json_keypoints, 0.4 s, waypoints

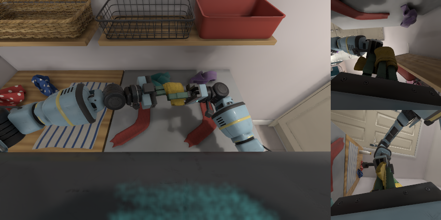R 431 -21 211, -27 94 20, -35 -29 89, 4. L 476 -21 204, 33 -93 -18, 90 25 36, 3. Base. Head 0 56. Camera 127 0 575, 56 0 -83, 0 -100 0
{"right": {"points": [462.9, -134.5, 187.5, 435.2, -17.8, 200.6, 426.7, -24.8, 222.2]}, "left": {"points": [436.6, 90.0, 226.3, 486.8, -18.1, 208.4, 465.8, -23.9, 200.0]}, "base": [0.0, 0.0, 0.000], "head": [-0.002, 0.975]}

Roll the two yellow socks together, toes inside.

{"right": {"points": [463.3, -132.3, 178.9, 435.4, -16.6, 197.4, 423.9, -23.5, 212.3]}, "left": {"points": [439.2, 91.7, 234.7, 487.5, -17.6, 220.0, 471.9, -21.0, 207.8]}, "base": [0.2, 0.1, 0.000], "head": [-0.003, 0.972]}
